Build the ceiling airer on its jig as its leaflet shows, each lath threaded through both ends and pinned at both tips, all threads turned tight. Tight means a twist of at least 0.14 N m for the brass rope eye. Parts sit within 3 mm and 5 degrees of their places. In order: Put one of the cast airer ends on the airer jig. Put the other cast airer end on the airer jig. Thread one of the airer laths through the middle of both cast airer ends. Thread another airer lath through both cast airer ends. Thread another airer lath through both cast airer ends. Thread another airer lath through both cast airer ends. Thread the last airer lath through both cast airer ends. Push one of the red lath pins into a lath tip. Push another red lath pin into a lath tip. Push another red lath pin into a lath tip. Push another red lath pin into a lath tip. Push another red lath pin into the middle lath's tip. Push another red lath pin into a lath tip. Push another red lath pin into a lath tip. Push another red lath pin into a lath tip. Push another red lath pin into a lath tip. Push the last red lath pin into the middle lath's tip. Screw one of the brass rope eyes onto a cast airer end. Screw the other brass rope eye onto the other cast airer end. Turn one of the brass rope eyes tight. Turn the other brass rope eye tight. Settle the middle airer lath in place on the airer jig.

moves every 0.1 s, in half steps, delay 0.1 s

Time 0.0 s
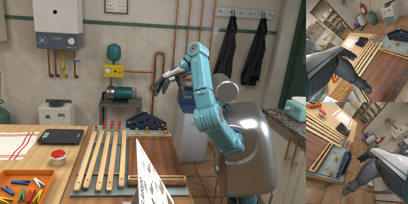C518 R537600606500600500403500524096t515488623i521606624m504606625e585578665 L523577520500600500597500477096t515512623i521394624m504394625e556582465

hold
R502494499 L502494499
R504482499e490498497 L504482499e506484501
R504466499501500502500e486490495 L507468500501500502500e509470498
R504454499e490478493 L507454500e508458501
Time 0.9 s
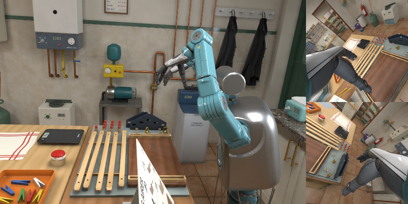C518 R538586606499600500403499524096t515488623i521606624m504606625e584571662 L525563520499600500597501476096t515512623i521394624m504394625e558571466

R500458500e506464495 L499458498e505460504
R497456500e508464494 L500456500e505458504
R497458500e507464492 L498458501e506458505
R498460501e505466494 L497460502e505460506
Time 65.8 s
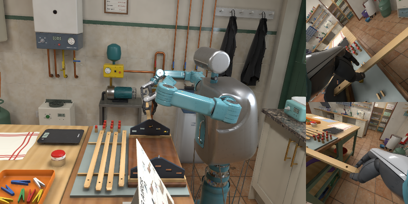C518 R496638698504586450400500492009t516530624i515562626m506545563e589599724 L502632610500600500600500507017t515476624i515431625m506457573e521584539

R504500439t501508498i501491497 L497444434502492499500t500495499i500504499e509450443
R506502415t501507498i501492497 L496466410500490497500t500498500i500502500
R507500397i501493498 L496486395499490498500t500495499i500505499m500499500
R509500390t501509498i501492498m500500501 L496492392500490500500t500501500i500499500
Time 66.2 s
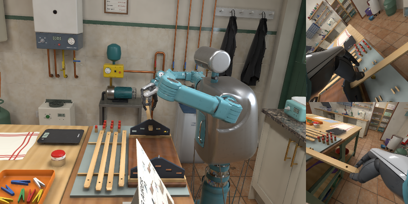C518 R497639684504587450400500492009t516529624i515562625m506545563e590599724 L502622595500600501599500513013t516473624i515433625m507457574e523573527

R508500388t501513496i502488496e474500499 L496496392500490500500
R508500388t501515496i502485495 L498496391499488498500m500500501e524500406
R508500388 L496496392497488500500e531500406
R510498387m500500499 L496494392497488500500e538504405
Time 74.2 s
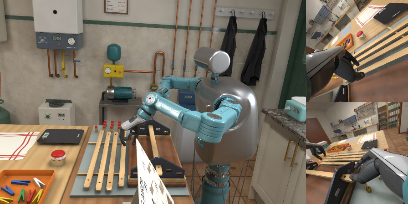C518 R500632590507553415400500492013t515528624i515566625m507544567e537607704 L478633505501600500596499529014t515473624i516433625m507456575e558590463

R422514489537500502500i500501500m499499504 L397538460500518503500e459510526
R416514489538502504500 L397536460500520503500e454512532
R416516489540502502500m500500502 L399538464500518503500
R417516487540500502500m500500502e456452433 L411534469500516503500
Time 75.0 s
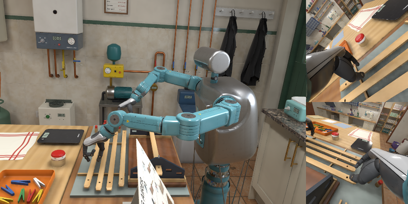C518 R466640586504589455400500492014t515526624i515568625m506543574e518588679 L444646492500600500600500507014t515473624i516433625m507456575e539596477

R417518487540502502500
R416518486539500505500e480494395 L498500501501500502500
R419520486536500505500e485504388
R427518487534502505500
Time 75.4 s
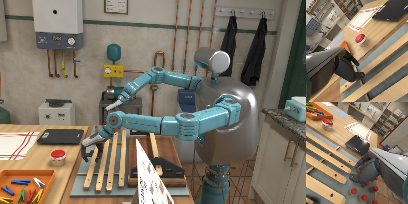C518 R448644584502598482400501493014t515526624i515568625m506543574e513586659 L443646491500600500600500507014t515473624i516433625m507456575e538597478

R443516491528502504500
R462512493518500504500
R479508496510500503500
R490504500
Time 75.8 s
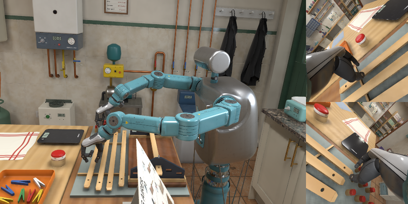C518 R437646583501600498400500493014t515526624i515568625m506543574e512589639 L443647491499600500600501507014t515473624i516433625m507456575e538597478

hold
hold
hold
hold
R500514497 L502512499
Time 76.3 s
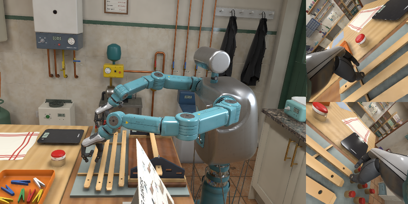C518 R437647583500600499400500493014t515526624i515568625m506543574e512590637 L443646491499600500600501507014t515473624i516433625m507456575e538597478

R500528497501500502500 L500526497
R500536497 L500536497
R500534500 L500532497
R500526500 L500526500
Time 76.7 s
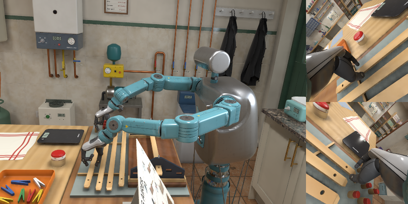C518 R437652583499600500400499493014t515526624i515568625m506543574e512593637 L443652491499600500600500507014t515473624i516433625m507456575e538599478

R500516500 L500516500
R500508500
hold
hold
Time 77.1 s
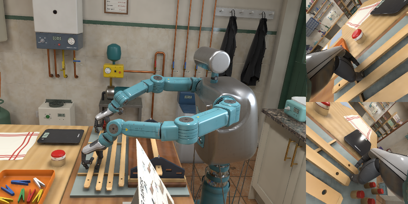C518 R437655583499600500400499493014t515526624i515568625m506543574e512595636 L443655491499600500600501507014t515473624i516433625m507456575e538600478

Rt500504500i500496500 Lt500496500i500503500
hold
Ri500496500 Lt500496500
Rt500503500i500496500 Lt500497500i500503500
Rt501512497i502487496m500500499 Lt500501500i500503500
Rt502526490i504474489m500500497 Lt500494499i500506499m500500499
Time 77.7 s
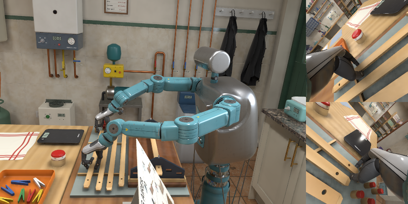C518 R437655583499600500400499493009t515530624i515564626m506544574e512595636 L443655491499600500600501507009t515470624i516435625m507456575e538600478

Rt504533485i506468484 Lt502479493i503519493m500500497
Rt504531486i506471486m500500497 Lt504466485i506530486
R500490500t503530487m500500497 L500490500i506530485m500500497
R500470500t503528489i505472488m500500497 L500470500i506530486m500500497
R502446509t503525490i505474489m500500497 L502444509t503470487i505529487m500500497
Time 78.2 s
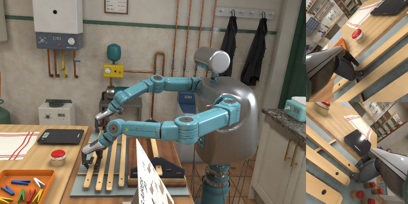C518 R437655583499600500400499493006t515532624i515562625m506544570e512595637 L443654491500600500600500507006t516468624i515437625m507456572e538600478

R507424522t502523492i504477491m500500497e499448531 L505422524t503472488i505527488m500500497
R511424547497500500500t502520493i503480492m500500497 L509424548t502475490i504525490m500500497
R516444573492500499500t502518494i503482493m500500497 L516444573499500498500t502477491i503523491m500500497e493466508
R519470594486500498500t502516495i503483494m500500497 L520470593t501479492i502521492m500500497e491472512
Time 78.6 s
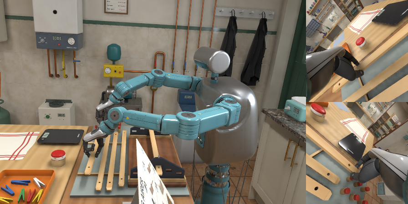C518 R438641588499600500400499493007t515532624i515562625m506544566e512586644 L444640496499600500600501507006t516467624i517437625m507456568e539595478

R520488603483500498500i503484495 L523488603t501480493m500500497e491480514
R523498606483500498500i503483494m500501498 L524498605i501520492m500500497
R523500606483498498500t502518494i503482494 L523500603t502481493i503519493m500499498
R521502607483498498500i503481493e544508610 L522500604t502481494i503518494
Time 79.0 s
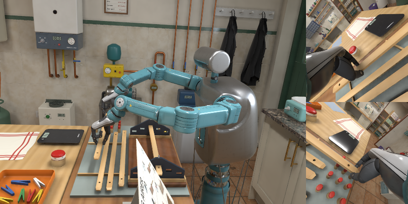C518 R442637608499599489400499494007t515531624i516563625m507544563e516582670 L448637516499600500600501507006t515468624i515437625m507456564e536590481

R521502607483500498500t502519494 L522500604t502482494
R523500606485500497500 L523500603t502481493i503519493
R523500606485498497500i503480493 L523500603e470490550
R523500606483498498500 L523500603e471488555
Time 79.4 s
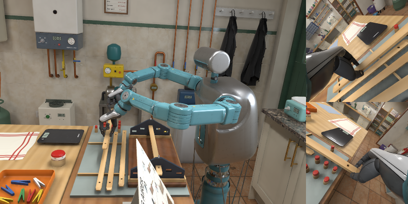C518 R447637630501597477400499493007t515532624i516563625m507545563e525585691 L453637538500600500600500507007t515468624i515437625m507455563e531590489

R521502607483500498500 L523498603e472490559
R522500604487500500500 L523500603e473494563
R522500604494500499500t502517494i503482493 L523500603e473494571
R523500603i503483494 L523500603e475496577
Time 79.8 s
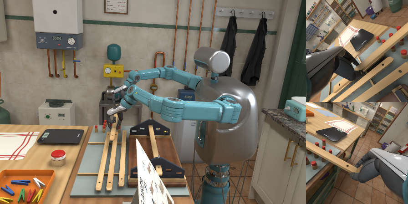C518 R451637652502594467400499493007t515531624i515562625m507545563e538590706 L458637560500600500600500507007t515468624i515437625m507455563e525587501

R522500604t502516495 L523498603e479498579
R522500604 L523500603e483498583
R520500603t501517494 L523500603e488498587
R522498601 L523500603e494498590
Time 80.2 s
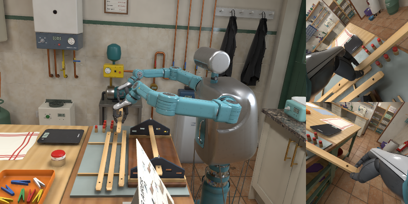C518 R456637674502594466400500493008t516531624i516562625m507545563e548592714 L463637582500600500600500507007t515468624i515437625m507455563e521587517

R525498602 L525500602e498502592
R537502595 L537500595500500500500e503500583
R555500582t502519494i503481493 L557500582t502480493i504520492e507494562
R576498557 L579498558
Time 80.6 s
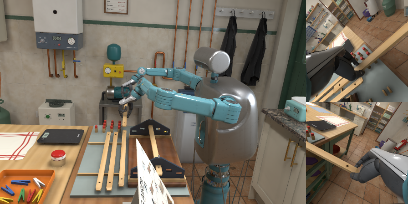C518 R461637695502594466400500493008t516531624i516562625m507545563e556594718 L469637603500600500600500507007t515468624i515437625m507455563e520587536

R594498531 L594498531
R587506512 L587506512t502478492i503522492
R566518500499498498500 L567518502t502476490i503524490
R540526497 L540524497t502475490i503525490
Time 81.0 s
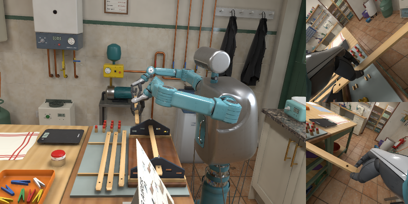C518 R479637704501594467400499493008t516531624i517562625m507545563e574596723 L486637611499600500600501507007t516468624i517437625m507455563e521585540

R518524497 L518524497i504524490
R506514498 L505516496t502476491
R502506499t502518494i502482493 L502508499t502477492i503523491
Lt501476491i501525490
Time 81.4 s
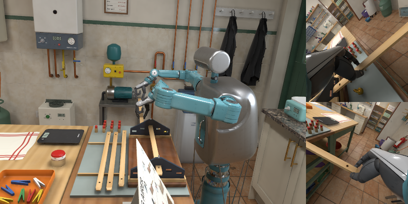C518 R484642704502594466400500493008t516531624i517562625m507545563e579597724 L491641611500600500600500507006t517467624i519437625m507455563e520588539

Lt501475490i501526489
hold
R498500497 Lt501470487i495529486
Rt502519493i503481493 Lt503468486i498532484
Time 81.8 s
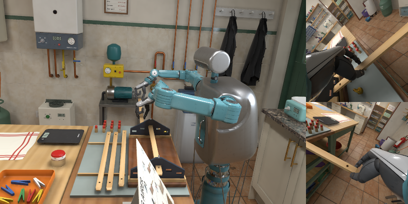C518 R484642704503594466400500492008t516531624i516562625m507545563e579597724 L492642611500600500600500508007t517468624i524437626m507455563e520588539

Lt504470487i500531485
Lt507473488i504527488
R501500502 L499500496t507478492i503521492
R501500494t501520493i502480492 L499498488500498500500t507481493i503518493
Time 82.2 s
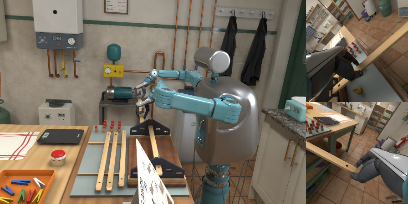C518 R484642703503594466400500492007t517531624i517562625m507545563e578597724 L492642611500600500600500507006t513468624i516437625m507455563e520588539

R502500486t501521493i502479492 L498498481t506483494i503516494
R501500479 L499498478t505484495i502515495
R501500479 L500498477t505483495i501516495
R501500482 L501498479499498498500t505479493i502520493
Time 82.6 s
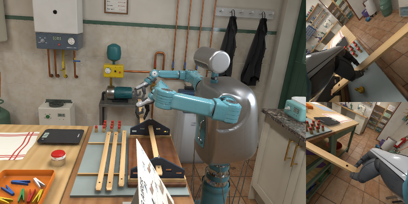C518 R484642700503594466400500492007t517531624i517562625m507545563e579597724 L492641608500600500600500507007t515468624i516437625m507455563e520588537

R500500487t501519493i502481492 L501500484t504483495i502516495
R501500494 Lt501494498i501505498
Rt501518494i502482493 Lt500501500i501499500
Rt501520493i502481493 Lt500501500i501499500
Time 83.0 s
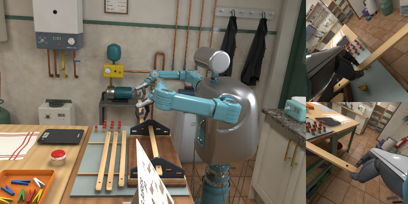C518 R484642697503594466400500492007t516531624i516562625m507545563e579597724 L492641605500600500600500508008t515469624i516437625m507455563e520588534

Rt502522492i503478492 Lt500502500i501498500
Lt499502500i500498500
Lt500504500i500496500
Rt502521493i503479492 Lt500504500m500500501
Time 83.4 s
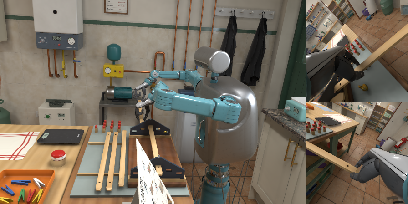C518 R485642698503594466400500492007t516532624i516562625m507545563e579597724 L492641605500600500600500508012t515472624i516434625m507455563e520588534

Rt502519494i503481493 Lt500504500i499499500m500501505
Rt502518494i503482493 Li499500500m500502507
Rt502517495i503483494 L500496500i499500500m500501508
Rt502516495i503484495 L500480500m499500506
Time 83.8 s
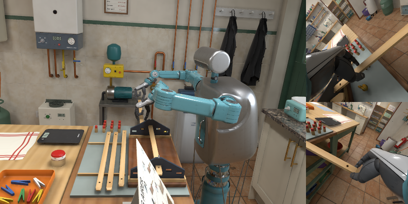C518 R485642698503594466400500492008t515531624i515562625m507545563e579597724 L492641605500600500600500508016t515476624i516432625m507457569e520588534

R500498497 L500458497i500499500m499500502
R501498484i502485495 L499438483500498500500m500500502
R503500468t502515495 L499430463500496500500t501498500i500502500m500500502
R504500439 L497446434500494500500t501494499i500505499m500500501
